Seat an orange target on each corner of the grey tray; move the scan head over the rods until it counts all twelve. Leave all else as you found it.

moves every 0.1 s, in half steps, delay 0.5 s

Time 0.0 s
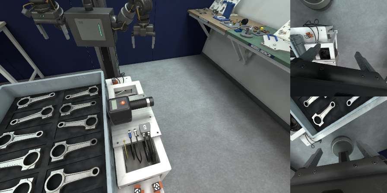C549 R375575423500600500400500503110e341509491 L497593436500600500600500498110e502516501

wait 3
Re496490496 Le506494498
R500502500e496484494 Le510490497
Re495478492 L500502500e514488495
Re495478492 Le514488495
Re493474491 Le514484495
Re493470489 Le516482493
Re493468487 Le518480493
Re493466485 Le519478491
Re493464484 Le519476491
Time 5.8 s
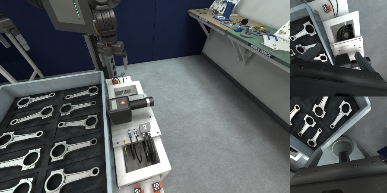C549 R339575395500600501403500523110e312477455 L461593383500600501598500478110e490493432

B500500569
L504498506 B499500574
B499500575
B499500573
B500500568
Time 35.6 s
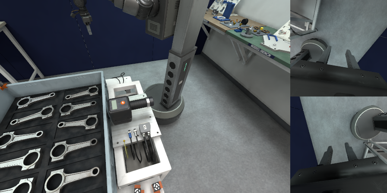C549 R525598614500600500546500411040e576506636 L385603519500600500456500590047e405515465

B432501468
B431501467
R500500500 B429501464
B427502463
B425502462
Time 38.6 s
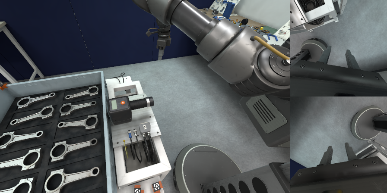C549 R693598394500600500472500404040e745506377 L526603421500600500529500596047e503515369

R498500502 B452501478
B455501479
B459501480
L500500500 B462501483
B465501484
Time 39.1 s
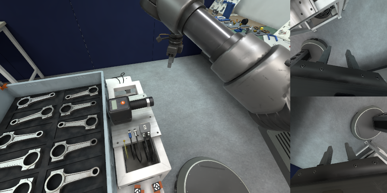C549 R702598357500600500463500407040e751506334 L538602402500600500539500592047e510515352

R498500502 B469501485
B473501488
L500500500 B476501490
B480501492
B484500494
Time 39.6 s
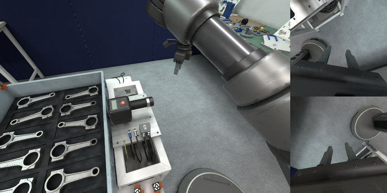C549 R705598330500600500456500410040e753505302 L546603386500600500546500589047e514515338

B488500496
B492500496
B496500496
hold
hold
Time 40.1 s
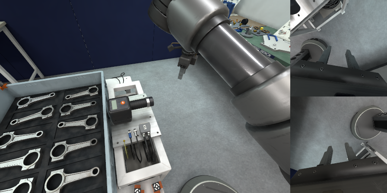C549 R706598314500600500452500412040e752505282 L549603377500600500549500587047e515515330

hold
hold
hold
hold
hold
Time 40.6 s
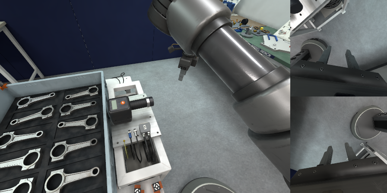C549 R706598311500600500452500412040e752505278 L549603375500600500550500587047e515515327

hold
hold
B498500497
B493500491
B485500481
B477501472
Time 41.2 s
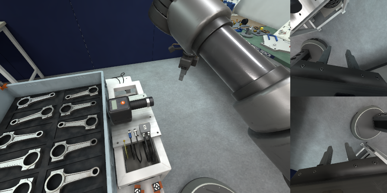C549 R706598311500600500451500413040e752505277 L550603375500600500550500586047e516515327

R503498492 L502494494 B469501463
L502496496 B462501455
L502498498 B456502447
B451503438
L502498498 B446503431
B441504426
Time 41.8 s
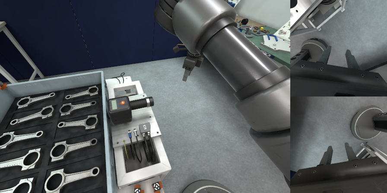C549 R710598301500600499447500415040e754505265 L557603374500600500555500584047e520515328

R498498494 B438504422
R498498496 B435505418
L498500500 B434505416
B433505414
B435505417
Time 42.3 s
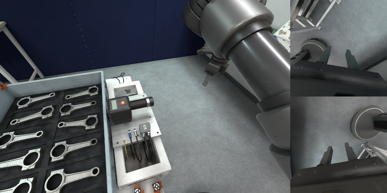C549 R717598260500600499431500428040e752506215 L582603362500600500571500571047e537515324

B436505418
B438505422
B441504427
B446504432
B450504437
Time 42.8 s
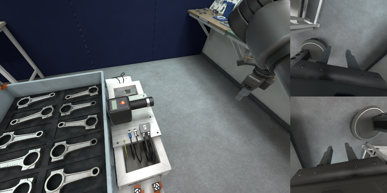C549 R712598199500600500413500451040e733506146 L613603337500600500588500547047e559515314

R502500504 B456503443
L500500502 B463502454
B469502463
L500504504 B476501472
R502500504 L498502502 B485501482
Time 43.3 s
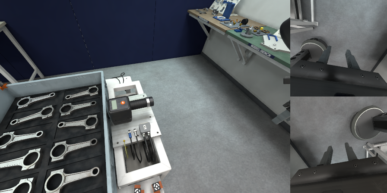C549 R690598146500600500403500477040e696506090 L634602305500600501598500521047e576515299

B493501492
L502502504 B495501500
B491501511
B481501524
R494496500 L492496499 B471500539
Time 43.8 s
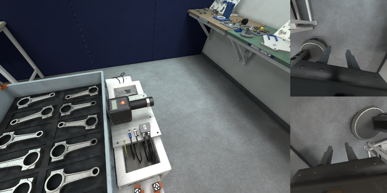C549 R671598118500600500400500494040e668506062 L642602285500600501600500504047e583515288

B463499555
R492496503 L490498503 B456498567
B449497575
R500500502 L496500502 B443496582
R498498498 B440495587
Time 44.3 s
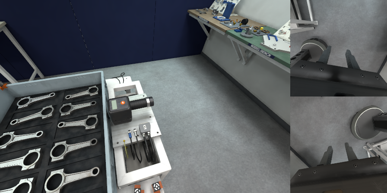C549 R667599118499600499400499493040e663506061 L636603285499600500600501505047e576515287

B438494589
B437494588
B437494586
B440494581
B444494575
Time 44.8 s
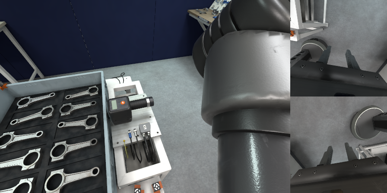C549 R647598136500600499404500472040e655506080 L580603292499600500597500526047e522515282

B449495566
L504500500 B455496556
L506500500 B464497544
R506502500 B472498533
R506504500 L508500503 B482498521
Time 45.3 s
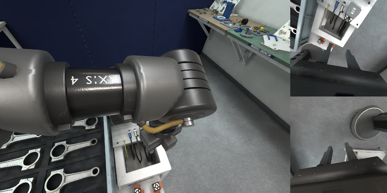C549 R613598153500600499417500445040e639506103 L503603282500600500584500554047e451515255

L506500502 B492498509
R504502500 L508500503 B499498506
B503498512
L502502502 B507498524
L494502500 B510499536
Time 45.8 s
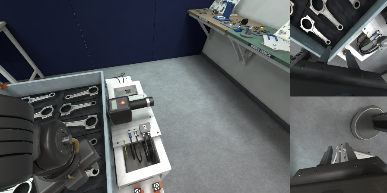C549 R589598158501600500429500429040e624505114 L456603262500600500572500569047e410515226

R496498504 B513499546
B516499554
L498500502 B519499562
B520500572
B522500581
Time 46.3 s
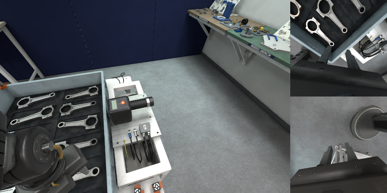C549 R587598161500600500432500427040e623506118 L450602261499600500569500572047e405515223

R496500502 B524501585
L496500498 B525501590
B526501595
R498500500 B527502596
R498498498 B527502597
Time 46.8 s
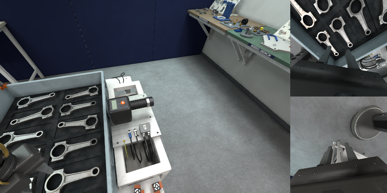C549 R576598186500600500446500416040e619505150 L422603259499600500555500583047e385515214

B527502597
B526502592
B525502588
B523502583
B521502575
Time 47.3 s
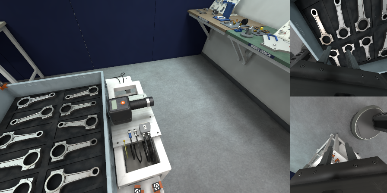C549 R549598220500600500472500404040e601506198 L382603247500600500530500595047e359515193

B519502566
R502500498 L502500500 B517501557
B514501546
L504498502 B511501537
R504498498 B507501526
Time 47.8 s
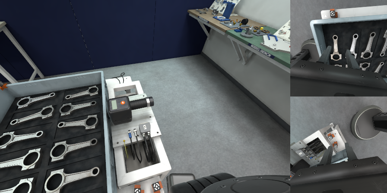C549 R513598246501600500501500400040e569506240 L345603223500600500500500600047e339515164

R504498498 B504501514
L502498502
R504500500
hold
hold
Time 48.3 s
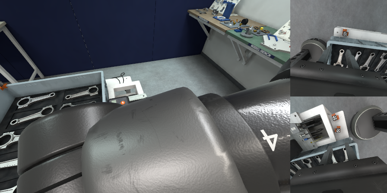C549 R487598256501600500520500402040e544506260 L326603203500600500482500598047e332515144

hold
hold
hold
hold
R504510500500516500500 L491518511502498494493 B500500500
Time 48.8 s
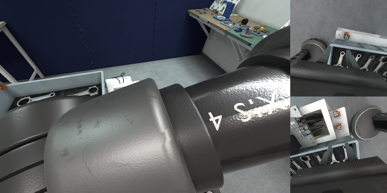C549 R484598257500600500522500403040e540506263 L324603200500600500480500598047e331515141

R506522498500534500500 L482538523503496488500
R508536499500556500500 L472562534505494480500
R510544501500568500500 L467574542505494478500e497566544
R514550499500578500500 L467584538505494478500e499576546
R514552497500584500500 L474588532505494482500e505582550
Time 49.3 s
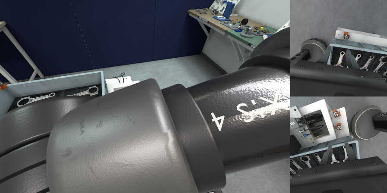C549 R484598257500600500522500402040e540506262 L324603200500600500480500598047e331515142

R516554497500588500500 L483590521505496488500e502580534
R514552499500588500500 L491586513502498494500
R516554499500588500500 L496578504
R514554497502586502500e507542509 L500564502
R516554497502586502500e508540507 L500546500502500500500
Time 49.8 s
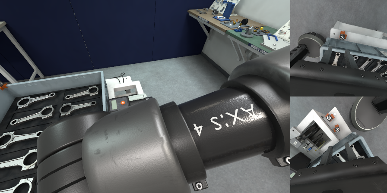C549 R486606257501600500478500403040e541512265 L318617208514599503476500597040e331527150

R514556497500586500500e505542508 L500530500
R512558499500576500500e499546508 L498514498
R510562499500562500500
R508564499500544500500 L500502500
R506556498500528500500
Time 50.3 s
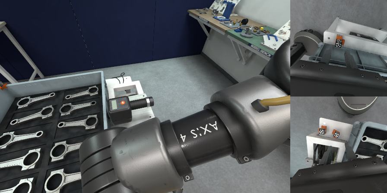C549 R489619256500600500419500442040e542522268 L316636211520598505474501597040e332543157

R504544500
R502530500
R500516500
hold
hold
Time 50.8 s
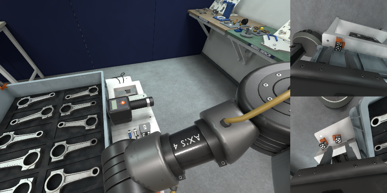C549 R492634256500600500400500496040e543533270 L316640211520598506474500597040e332546157

hold
R500500500
hold
hold
R498510500500502500500 L508504503
